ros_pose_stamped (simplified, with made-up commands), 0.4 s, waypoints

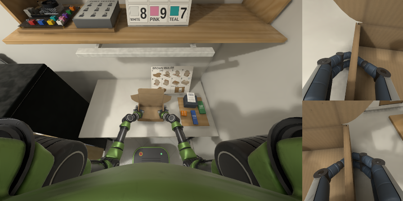R 514 -124 26, 68 -7 -73, -5 -100 4, 4, tips 0 -16 144, 12 5 144, -12 5 144. L 517 123 26, 69 5 -72, 3 -100 -4, 6, tips 0 13 143, 12 -9 144, -12 -9 144. Base. Head 0 60. Camera 94 -1 950, 50 0 -86, 0 -100 0
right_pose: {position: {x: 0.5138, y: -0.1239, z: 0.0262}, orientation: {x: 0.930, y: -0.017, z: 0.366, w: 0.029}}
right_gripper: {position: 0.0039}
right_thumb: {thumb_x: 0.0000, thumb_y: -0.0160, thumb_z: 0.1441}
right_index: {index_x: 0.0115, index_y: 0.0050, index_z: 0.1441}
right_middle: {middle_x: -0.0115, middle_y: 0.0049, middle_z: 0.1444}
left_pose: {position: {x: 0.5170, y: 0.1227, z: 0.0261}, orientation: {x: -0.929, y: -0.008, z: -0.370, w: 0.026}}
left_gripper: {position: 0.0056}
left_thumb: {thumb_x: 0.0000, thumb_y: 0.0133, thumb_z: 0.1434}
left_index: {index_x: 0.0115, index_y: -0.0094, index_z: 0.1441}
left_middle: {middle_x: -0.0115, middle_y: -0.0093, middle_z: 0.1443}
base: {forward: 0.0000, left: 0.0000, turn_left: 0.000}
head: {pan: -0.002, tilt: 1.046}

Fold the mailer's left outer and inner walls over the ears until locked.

right_pose: {position: {x: 0.5153, y: -0.1229, z: 0.0128}, orientation: {x: 0.917, y: -0.022, z: 0.396, w: 0.041}}
right_gripper: {position: 0.0000}
right_thumb: {thumb_x: 0.0000, thumb_y: -0.0063, thumb_z: 0.1403}
right_index: {index_x: 0.0115, index_y: 0.0010, index_z: 0.1421}
right_middle: {middle_x: -0.0115, middle_y: -0.0001, middle_z: 0.1424}
left_pose: {position: {x: 0.5171, y: 0.1220, z: 0.0273}, orientation: {x: -0.917, y: -0.009, z: -0.397, w: 0.025}}
left_gripper: {position: 0.0000}
left_thumb: {thumb_x: 0.0000, thumb_y: 0.0069, thumb_z: 0.1412}
left_index: {index_x: 0.0115, index_y: -0.0075, index_z: 0.1432}
left_middle: {middle_x: -0.0115, middle_y: -0.0062, middle_z: 0.1432}
head: {pan: -0.014, tilt: 1.046}
